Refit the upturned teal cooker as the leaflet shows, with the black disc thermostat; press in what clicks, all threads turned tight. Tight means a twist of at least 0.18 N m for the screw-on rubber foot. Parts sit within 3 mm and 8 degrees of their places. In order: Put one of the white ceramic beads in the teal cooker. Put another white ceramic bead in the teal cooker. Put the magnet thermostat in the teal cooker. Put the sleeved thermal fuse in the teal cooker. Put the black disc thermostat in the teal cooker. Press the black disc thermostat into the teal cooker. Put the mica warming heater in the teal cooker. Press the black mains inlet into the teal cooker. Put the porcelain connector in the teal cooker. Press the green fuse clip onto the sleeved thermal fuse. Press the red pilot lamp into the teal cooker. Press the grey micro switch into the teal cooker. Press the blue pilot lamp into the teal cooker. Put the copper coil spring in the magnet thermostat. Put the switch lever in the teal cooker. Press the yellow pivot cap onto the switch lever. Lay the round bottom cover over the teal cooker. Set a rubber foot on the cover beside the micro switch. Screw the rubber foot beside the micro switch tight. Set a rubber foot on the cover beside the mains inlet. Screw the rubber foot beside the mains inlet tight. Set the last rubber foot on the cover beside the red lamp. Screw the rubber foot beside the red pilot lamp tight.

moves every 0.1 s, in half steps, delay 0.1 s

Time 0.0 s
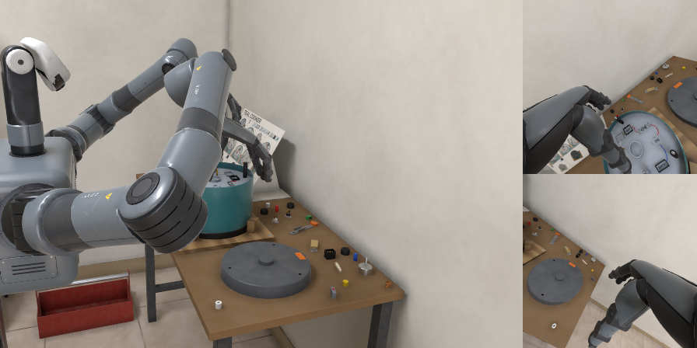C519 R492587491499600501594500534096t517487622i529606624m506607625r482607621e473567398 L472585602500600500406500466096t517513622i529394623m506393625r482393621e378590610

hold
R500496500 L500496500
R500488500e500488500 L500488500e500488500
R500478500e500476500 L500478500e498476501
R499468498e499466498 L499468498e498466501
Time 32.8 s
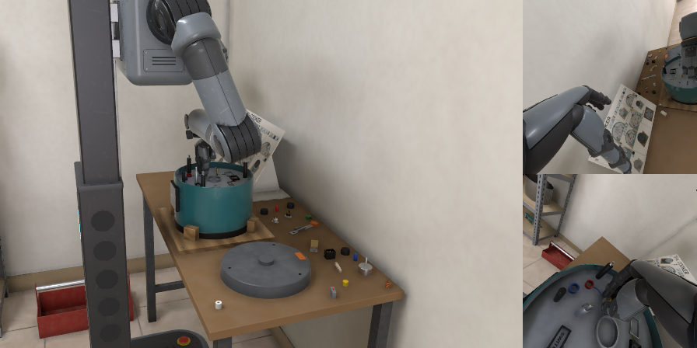C519 R460628615499600503463497593005t516535623i524556625m506556624r486543556e491571507 L450552715500600500405500530096t517513622i529394623m506393625r482393621e363532673

R500506500t502509498i500495498m500497499
Rt501503500i500499500m500499500
R500506500500500500500t500500499i500501500m500501500
Rt500500499i500502501m500502500
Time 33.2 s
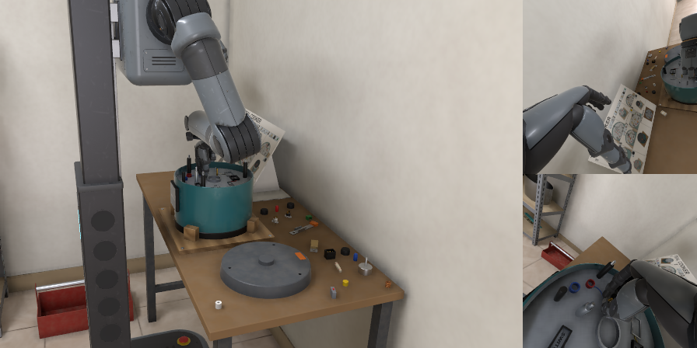C519 R459628616499600504463496593007t516532624i524555625m506556624r486543556e491571507 L450552715500600500405500530096t517513622i529394623m506393625r482393621e363532673

Rt500500499i500504501m500503500
Rt501499500i500505501m500503500
Rt501497500i501510500m500505500r500499502
Rt501497500i501512500r500499505
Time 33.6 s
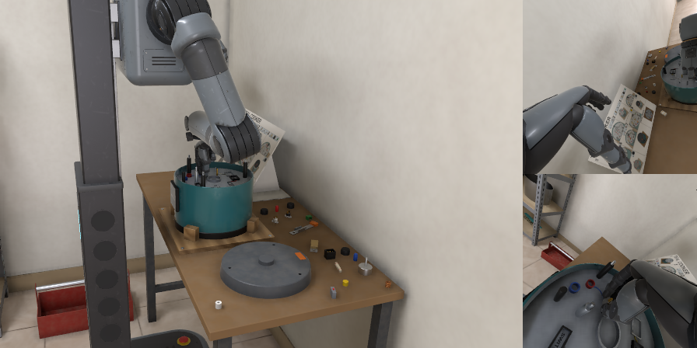C519 R459628616499600504463496593010t516531623i524556624m506560624r486543556e491571507 L450552715500600500405500530096t517513622i529394623m506393625r482393621e363532673

Ri501512501r500499505
Rt501500500i500505500r500499505
R501500497i500499500m500501500r500499505
R501486497i500497500r500499504
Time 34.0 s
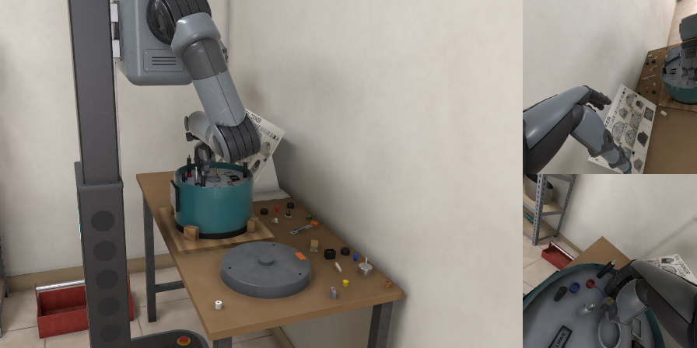C519 R460629615499600503463497593019t517529623i525566624m506563624r487541564e491571507 L450552715500600500405500530096t517513622i529394623m506393625r482393621e363532673

R500472500r500499503
R500464500497500499500
R500466500i500499500
R500480500497500499500
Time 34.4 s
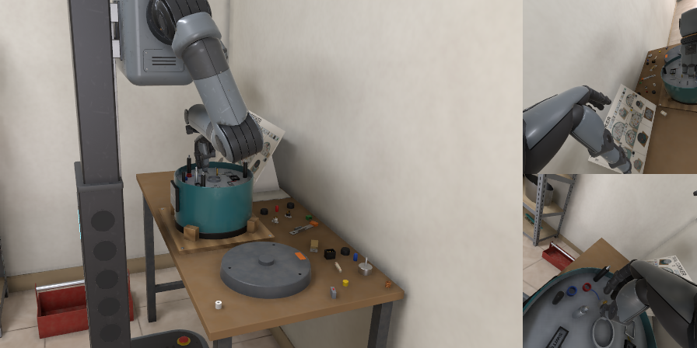C519 R460622615499600502463498593018t517529623i525564624m506564624r487540567e492570507 L450552715500600500405500530096t517513622i529394623m506393625r482393621e363532673

R500494500
hold
hold
R508480497500506500500t500498500i500503500m500503500
